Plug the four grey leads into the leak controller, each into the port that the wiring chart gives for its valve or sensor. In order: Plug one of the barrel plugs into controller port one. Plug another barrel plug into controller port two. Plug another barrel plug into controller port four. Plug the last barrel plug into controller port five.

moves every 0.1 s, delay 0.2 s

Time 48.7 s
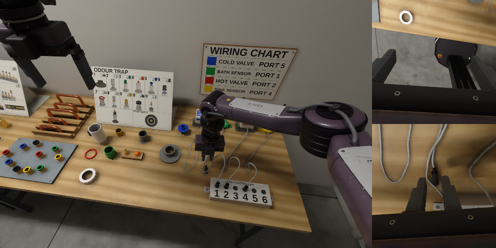C548 R520666340499599489600500496021e568565300 L428560331500600500600500493110e403492258

Re497500500
hold
hold
hold
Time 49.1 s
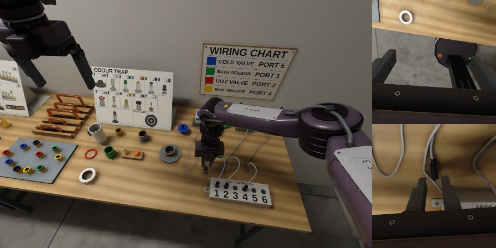C548 R520668337500599486600500496021e567565300 L428560331500600500600500493110e403492259

hold
R502499498
hold
R502499498
hold
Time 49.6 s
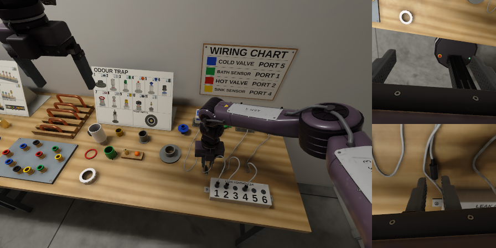C548 R520668337500599486600500496021e567565300 L428560331500600500600500493110e403492259

hold
R500505500
R500512501
R500517500500501501500
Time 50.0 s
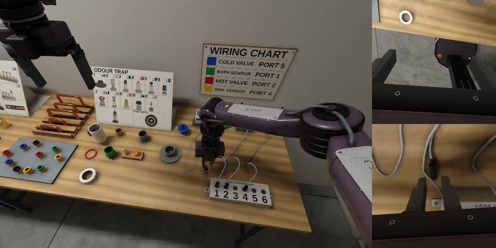C548 R520668337500599486600500496021e567565300 L428560331500600500600500493110e403492259

R501518500
R501515499
R501510499
hold
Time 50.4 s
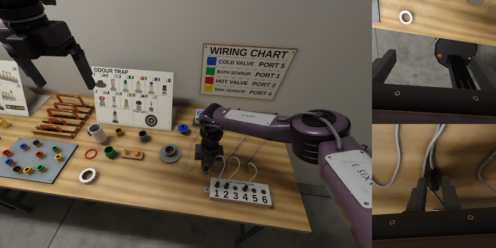C548 R520676338499599486600501495021e564570300 L428560331500600500600500493110e403492259

R501501498
R501500498500500500479
hold
hold
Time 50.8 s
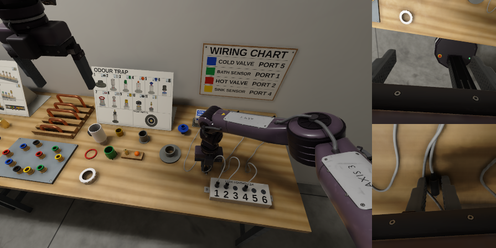C548 R520677338499599486600501495021e564570300 L428560331500600500600500493110e403492259

hold
hold
hold
hold
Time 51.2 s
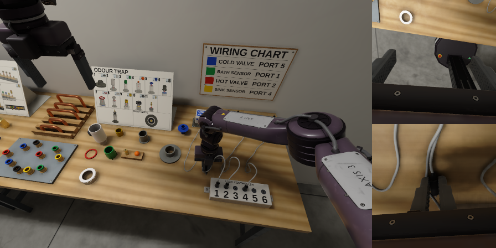C548 R520677338499599486600501495012e564570300 L428560331500600500600500493110e403492259

hold
R501497505
R502491512501500500500
R501478514506500500500
R502466512512500500500
R502457508516499500500
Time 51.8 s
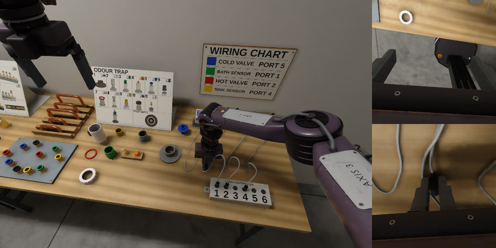C548 R520673342499599490600501495012e564568300 L428560331500600500600500493110e403492259

R502452504517499500500
R501451502518500500500
R501452500518499500500
R502454499518499500500e522476492
